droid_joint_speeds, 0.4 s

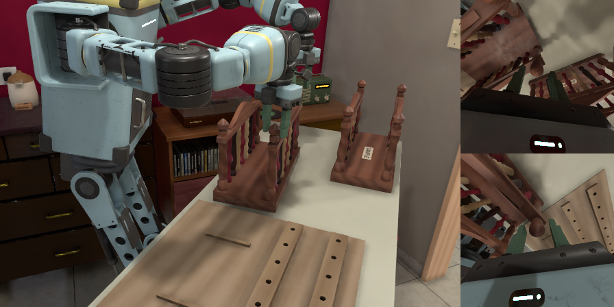R joints 96 43 -85 101 -91 94 -168, 461 -217 234, 0 0 -100, 72 -70 0, 46. L joints 121 13 -126 66 124 -73 161, 564 126 259, 0 0 -100, 86 51 0, 46. Torso joints 513. Base. Camera 373 -1125 585, -3 91 -42, 100 4 2

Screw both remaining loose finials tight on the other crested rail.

[-0.01, 0.00, 0.00, 0.00, -0.02, -0.02, -0.01, 1.00, -0.06, -0.04, -0.10, 0.00, 0.03, 0.13, 0.20, 0.58, -0.001, 0.000, 0.000, 0.000]
